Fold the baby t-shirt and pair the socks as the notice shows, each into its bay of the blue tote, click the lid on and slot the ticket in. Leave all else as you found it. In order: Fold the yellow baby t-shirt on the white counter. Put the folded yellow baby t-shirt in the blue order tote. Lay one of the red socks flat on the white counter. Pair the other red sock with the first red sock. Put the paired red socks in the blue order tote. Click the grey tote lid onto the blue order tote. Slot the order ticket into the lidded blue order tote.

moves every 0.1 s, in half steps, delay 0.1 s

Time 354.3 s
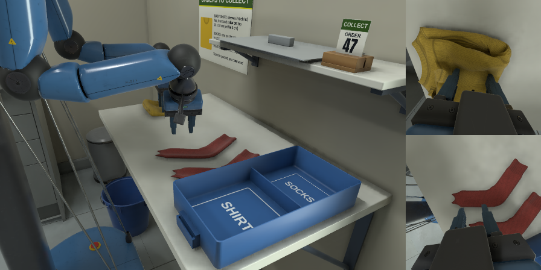C526 R487582431494590542599500516037e413534390 L460605531500600500533500406060e390534495

L492506515498484500500
L492506515498486500500
L492506515500486500500
L494506515500486500500
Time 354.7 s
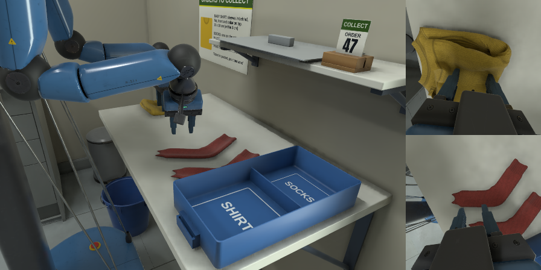C526 R487582431494590542599500516037e413534390 L459605534500600500543500410060e390534496

L494506515498490500500
L492506515498492500500
L492506515500492500500
L492506515500492500500
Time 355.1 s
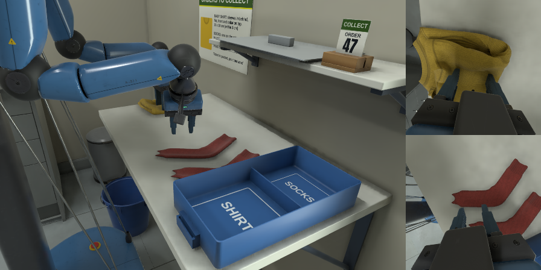C526 R487582431494590542599500516037e413534390 L458605537501600500550500413060e390534497

L492506517498492502500
L494506517498492502500
L494506517500494500500
L494506517500494500500
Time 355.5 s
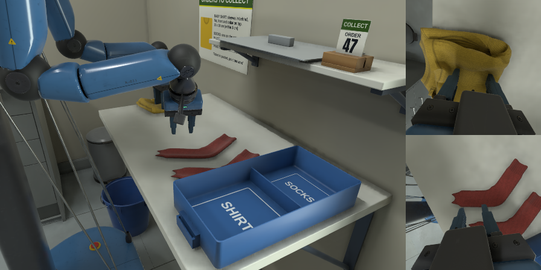C526 R487582431494590542599500516037e413534390 L457605540500600500555500416060e391534498

L492506515498494500500
L492506515498494500500
L494506515500494500500
L494506515500494500500
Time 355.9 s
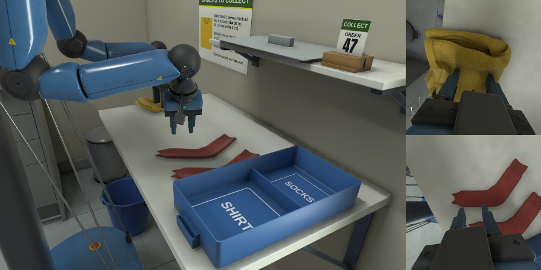C526 R487582431494590542599500516037e413534390 L456605543500600500558500419060e391534498

L493506513498494500500
L493506513498494500500
L493506513500494500500
L493508513
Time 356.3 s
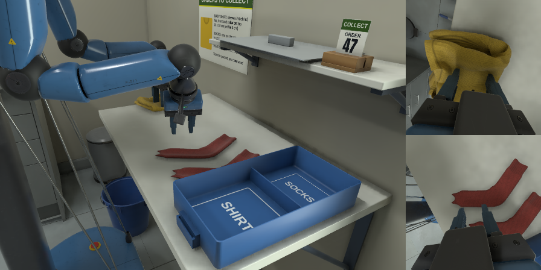C526 R487582431494590542599500516037e413534390 L455605546500600500562500421060e391534499

L493506511498496500500
L495506509498496500500
hold
hold
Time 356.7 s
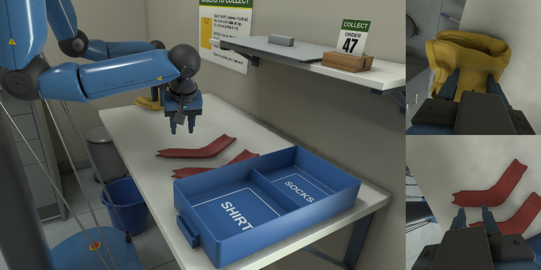C526 R487582430494590542599500516037e413534390 L454605548500600500564500423060e391534500

hold
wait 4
L498498500
L498490500500500500503
L500484500
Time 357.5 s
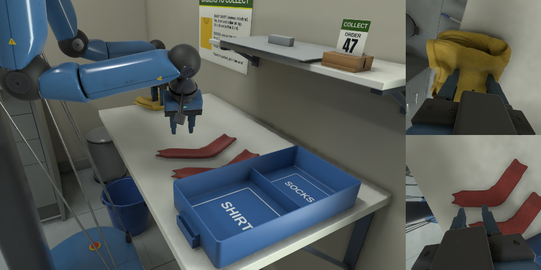C526 R487582431494590542599500516037e413534390 L453604548500600500564500423060e391534500

L500478500498500500504
L500472500
L500468500500500500508
L500468500496500496500
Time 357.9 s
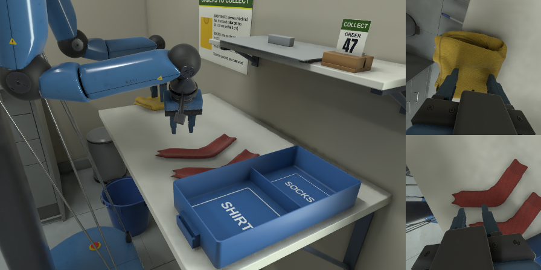C526 R487582431494591542599500516037e413534390 L453599548500600500564499423068e391534500

L498468502491500493507
L493466507489500489500
L489466509487500489506
L485466514485500490500
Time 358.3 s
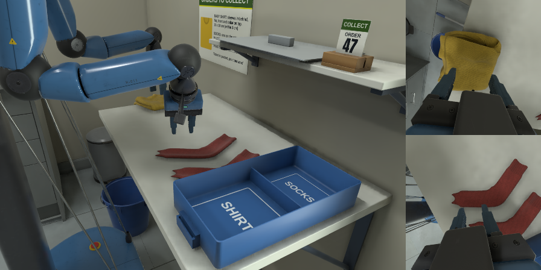C526 R487582431494590542599500516037e413534390 L452591549506600493564491424081e389534500

L484466518484500488505
L482468520487500489500
L480468520487500489505
L480470520489500491500
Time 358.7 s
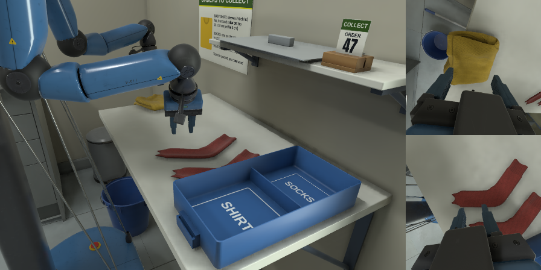C526 R487582431494590542599500516037e413534390 L449584553515597482562477425091e389534503

L480472520489500491503
L482474518489500493500
L484480516491500495500
L491488511496500496500
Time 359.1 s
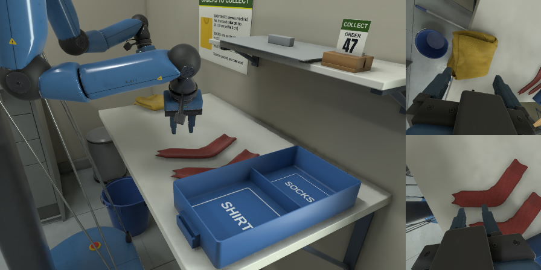C526 R487582431494590542599500516037e413534390 L445578558521594474561467428094e388533506

L496496504
hold
hold
R500504500 L500504498
R500518500e502518500 L500518500e500518498
